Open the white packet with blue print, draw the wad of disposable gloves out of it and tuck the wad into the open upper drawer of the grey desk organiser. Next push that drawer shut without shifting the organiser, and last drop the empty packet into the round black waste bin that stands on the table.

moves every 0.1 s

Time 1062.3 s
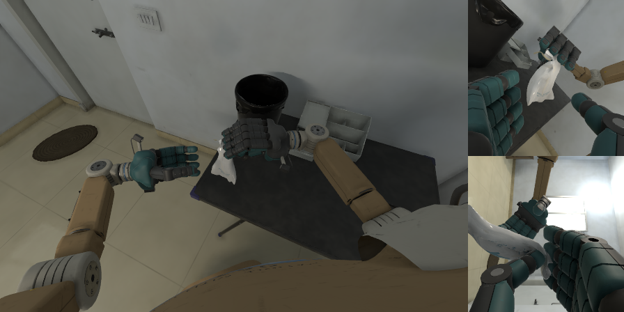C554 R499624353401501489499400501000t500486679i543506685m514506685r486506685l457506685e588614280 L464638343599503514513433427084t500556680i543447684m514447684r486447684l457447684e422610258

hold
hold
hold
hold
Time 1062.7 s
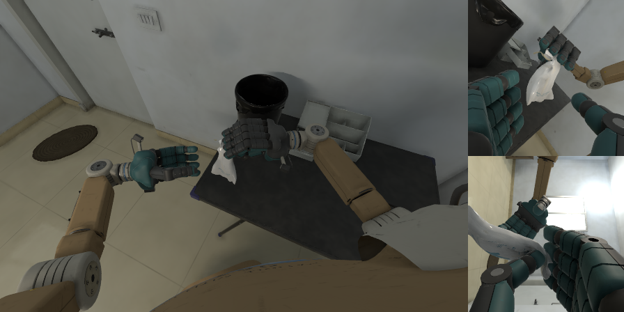C554 R499624353401501489499400501000t500486679i543506685m514506685r486506685l457506685e588614280 L464638343599503514513433427084t500556680i543447684m514447684r486447684l457447684e422610258

hold
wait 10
L505498501507500500500t500496500i500504500m500504500r500504500l500504500
L509498503514501500500t500490500i500509500m500509500r500509500l500509500
L512498505517501501500t500488500i500512500m500512500r500512500l500512500
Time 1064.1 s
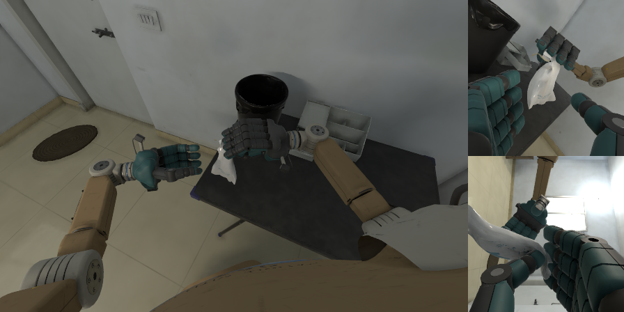C554 R499624353401501489499400501000t500486679i543506685m514506685r486506685l457506685e588614280 L466638344599502514512441420078t500554680i543450684m514450684r486450684l457450684e423609259

L511498505517501501500t500488500i500512500m500512500r500512500l500512500
L511498504515501501500t500488500i500512500m500512500r500512500l500512500
L510498504513501501500t500488500i500506500m500506500r500506500l500506500
L509498503511501501500t500495500i500506500m500506500r500506500l500506500
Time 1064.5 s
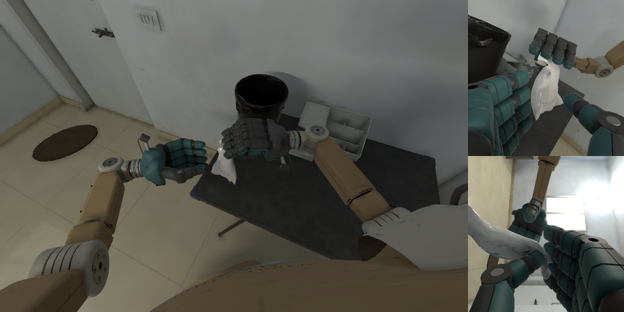C554 R499624353401501489499400501000t500486679i543506685m514506685r486506685l457506685e588614280 L471638346599500512511461409052t500542680i543464684m514464684r486464684l457464684e425607264

L509498502509501501500t500495500i500504500m500504500r500504500l500504500
L510498502508500501500i500502499m500502499r500502499l500502499
L511498501507500501500t500491498i500504499m500504499r500504499l500504499
L511498500505500500500t500499500i500501500m500501500r500501500l500501500
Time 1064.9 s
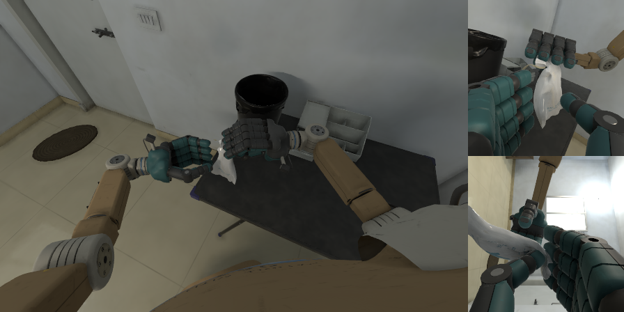C554 R499624353401501489499400501000t500486679i543506685m514506685r486506685l457506685e588614280 L475638348599500511511473404044t500537680i543467683m514467683r486467683l457467683e427606266

L511497500503500500500t500495499i500503500m500503500r500503500l500503500
L510498500502500500500t500501500i500499500m500499500r500499500l500499500
L510498500
L510498500i500499500m500499500r500499500l500499500
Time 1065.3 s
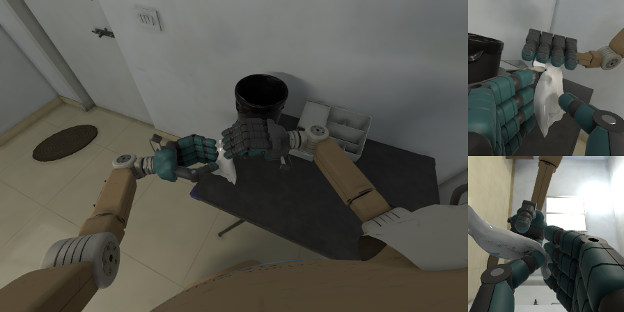C554 R499624353401501489499400501000t500486679i543506685m514506685r486506685l457506685e588614280 L480638349599499511511476403041t500535680i543468683m514468683r486468683l457468683e430606266

L510498499
L510498498
L509497499
L505497499
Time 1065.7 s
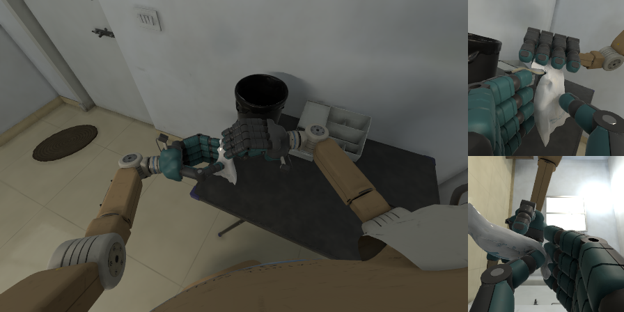C554 R499624353401501489499400501000t500486679i543506685m514506685r486506685l457506685e588614280 L484638349599499511511476403042t500535680i543468683m514468683r486468683l457468683e432606266

hold
hold
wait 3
L500498497
hold
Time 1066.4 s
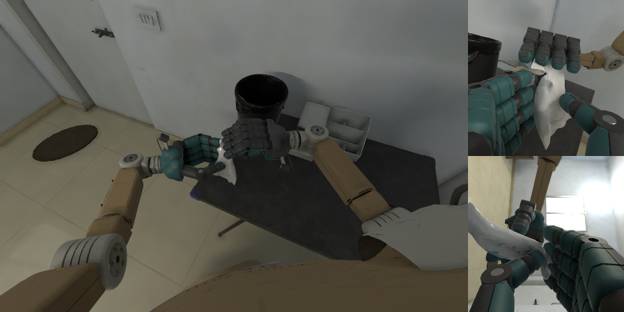C554 R499624353401501489499400501000t500486679i543506685m514506685r486506685l457506685e588614280 L485638349599499511511476404042t500535680i543468683m514468683r486468683l457468683e433607266

hold
hold
L498497499t500496500i500504500m500504500r500504500l500504500
L497497499
L498498499i500504500m500504500r500504500l500504500
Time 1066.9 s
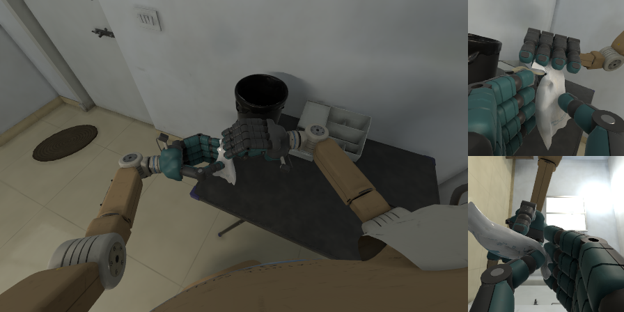C554 R499624353401501489499400501000t500486679i543506685m514506685r486506685l457506685e588614280 L484638349599499511511476404037t500533680i543471683m514471683r486471683l457471683e432606266

Lt500496500i500504500m500504500r500504500l500504500
Li500504500m500504500r500504500l500504500
Lt500496500i500504500m500504500r500504500l500504500
Li500504500m500504500r500504500l500504500
Lt500496500i500504500m500504500r500504500l500504500
Li500504500m500504500r500504500l500504500
Lt500496500i500504500m500504500r500504500l500504500
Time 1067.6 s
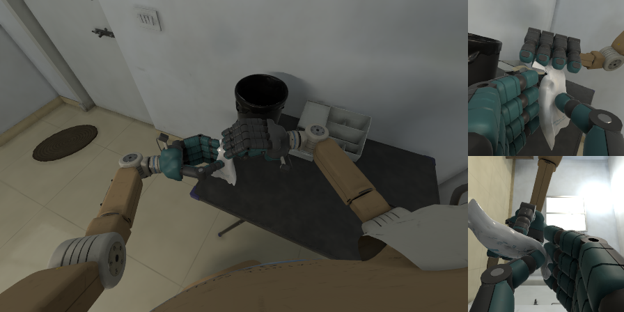C554 R499624353401501489499400501000t500486679i543506685m514506685r486506685l457506685e588614280 L484638350599499511511476404023t500528680i543478683m514478683r486478683l457478683e432606266

Li500504500m500504500r500504500l500504500
Lt500496500i500504500m500504500r500504500l500504500
Li500504500m500504500r500504500l500504500
Lt500496500i500505500m500505500r500505500l500505500
Li500505500m500505500r500505500l500505500
Lt500496500i500505500m500505500r500505500l500505500
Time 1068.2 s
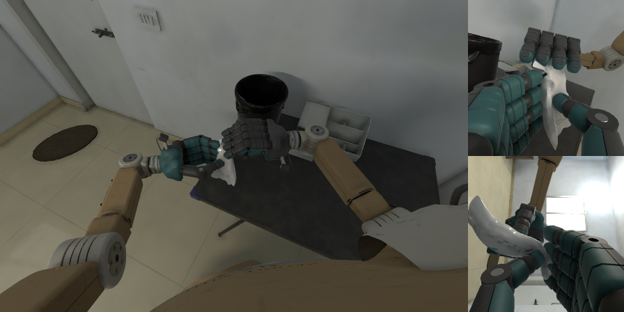C554 R499624353401501489499400501000t500486679i543506685m514506685r486506685l457506685e588614280 L484638350599499511511476404013t500524680i543485683m514485683r486485683l457485683e432606266

Lt500496500i500505500m500505500r500505500l500505500
Lt500496500i500505500m500505500r500505500l500505500
Lt500496500i500505500m500505500r500505500l500505500
Lt500495500i500506500m500506500r500506500l500506500
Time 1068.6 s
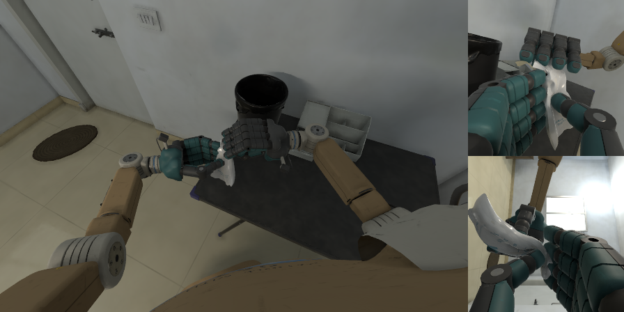C554 R499624353401501489499400501000t500486679i543506685m514506685r486506685l457506685e588614280 L484638350599499511511476404006t500522680i543489684m514489684r486489684l457489684e432606266

Lt500495500i500506500m500506500r500506500l500506500
Lt500494500i500506500m500506500r500506500l500506500
Lt500494498i500503499m500503499r500503499l500503499
Lt500483493i500508496m500508496r500508496l500508496
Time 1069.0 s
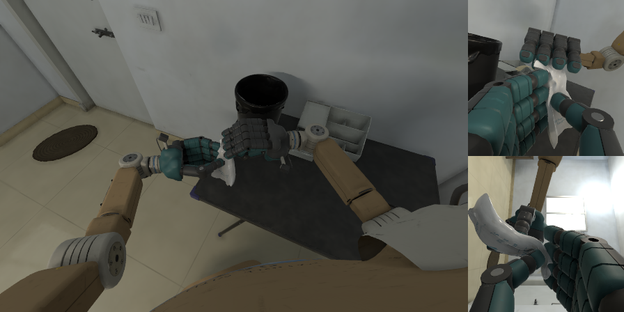C554 R499624353401501489499400501000t500486679i543506685m514506685r486506685l457506685e588614280 L484638350599499511511476404002t500521682i543493685m514493685r486493685l457493685e432606266

Lt500473487i500513494m500513494r500513494l500513494
Lt500470486i500514494m500514494r500514494l500514494
Lt500473486
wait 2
L498497497
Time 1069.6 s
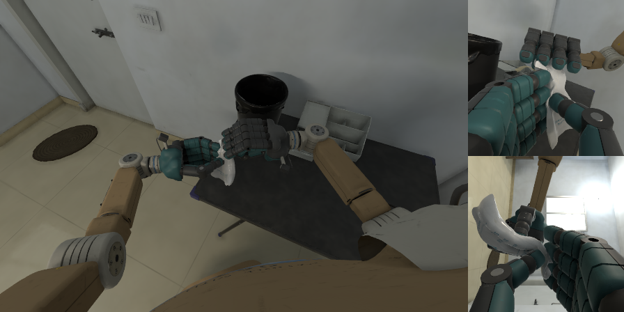C554 R499624353401501489499400501000t500486679i543506685m514506685r486506685l457506685e588614280 L484638350599499511511476404000t500518680i543496684m514496684r486496684l457496684e432606266

L496497497
L495497496
L494497496
L494497496
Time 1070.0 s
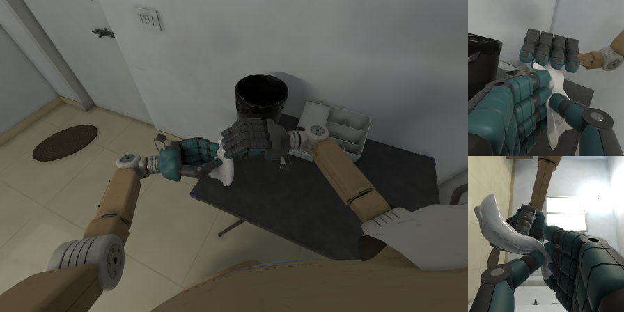C554 R499624353401501489499400501000t500486679i543506685m514506685r486506685l457506685e588614280 L482638349599500511511476404000t500518680i543496684m514496684r486496684l457496684e431607265

L495497497
L495497496
L494497496
L494497496
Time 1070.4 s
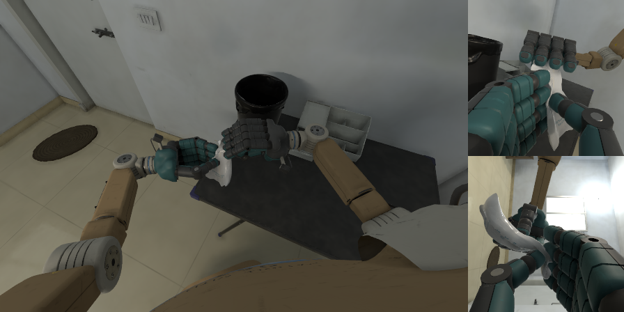C554 R499624353401501489499400501000t500486679i543506685m514506685r486506685l457506685e588614280 L480637348599499511511476404000t500518680i543496684m514496684r486496684l457496684e430607265

L494497496
L494498496
L493498496
L493498496
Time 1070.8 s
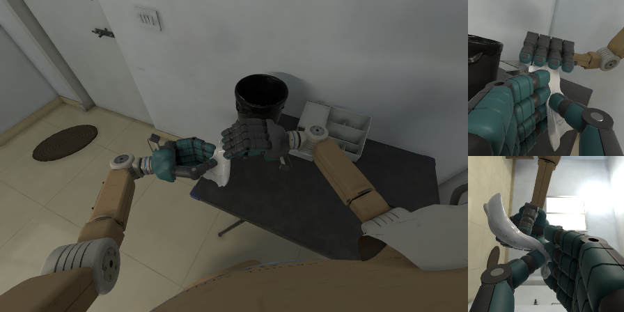C554 R499624353401501489499400501000t500486679i543506685m514506685r486506685l457506685e587614280 L478637348599499511511476404000t500518680i543496684m514496684r486496684l457496684e429607264

L493498496
L493498496
L492498496
L492498496
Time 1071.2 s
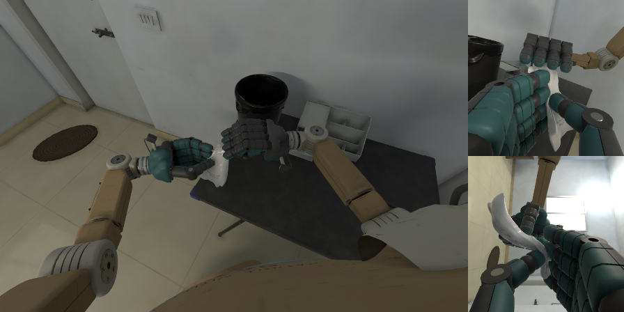C554 R499624353401501489499400501000t500486679i543506685m514506685r486506685l457506685e587614280 L476636347599499511511476404000t500518680i543496684m514496684r486496684l457496684e428608263

L492499495t500473487
L492499495
L491499495
L491499495
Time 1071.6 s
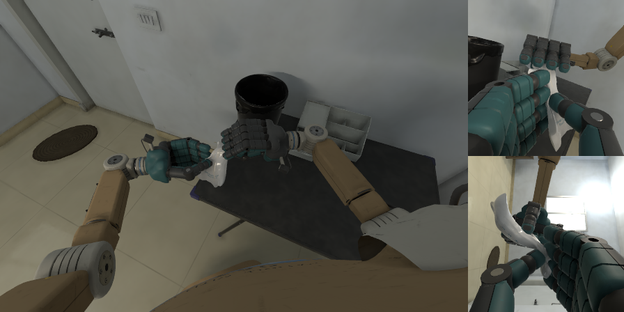C554 R498624353401501489499400501000t500486679i543506685m514506685r486506685l457506685e587614280 L475635346599499512511476403000t500518680i543496684m514496684r486496684l457496684e427608262

L490499495
hold
L493500496
hold
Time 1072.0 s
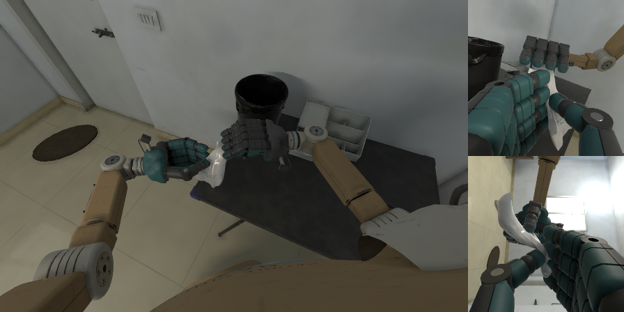C554 R498625352401501489499400501000t500486679i543506685m514506685r486506685l457506685e587614280 L473635346599499512511476403000t500518680i543496684m514496684r486496684l457496684e427608262

hold
hold
L494502497
L492502496500501501500
L491503496
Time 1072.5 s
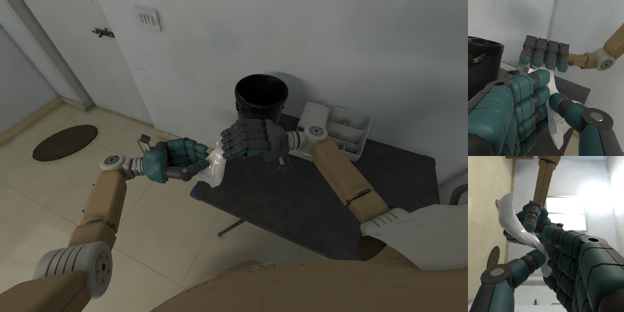C554 R498625352401501489499400501000t500486679i543506685m514506685r486506685l457506685e587614280 L473635346599499511510476403000t500518680i543496684m514496684r486496684l457496684e426608262

L490503496
L490503496
L490503495
L489504495
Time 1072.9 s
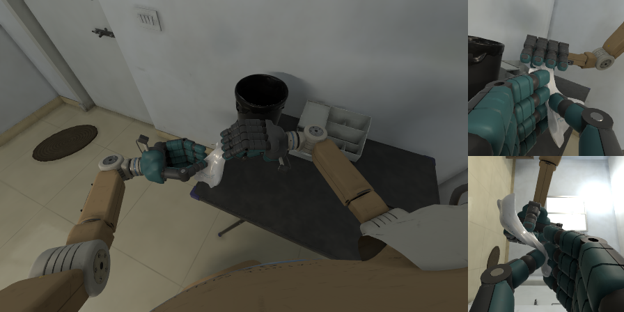C554 R498625352401501489499400501000t500486679i543506685m514506685r486506685l457506685e587614280 L471636346599499511510476403000t500517680i543496684m514496684r486496684l457496684e425607263

L489504495499500501500
hold
hold
hold
L490503495500501501500
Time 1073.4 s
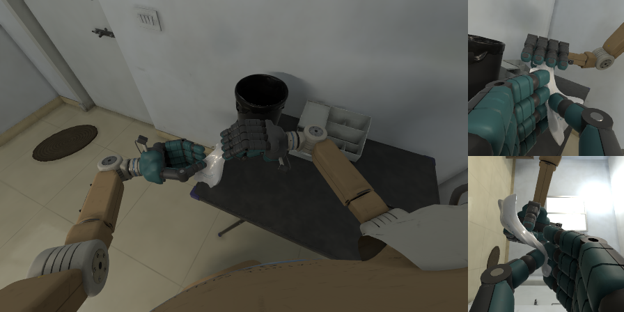C554 R498625352401501489499400501000t500486679i543506685m514506685r486506685l457506685e587614280 L470636346599499511510476404000t500517680i543496684m514496684r486496684l457496684e425607263

L488503494
L487503494
L487504494
hold
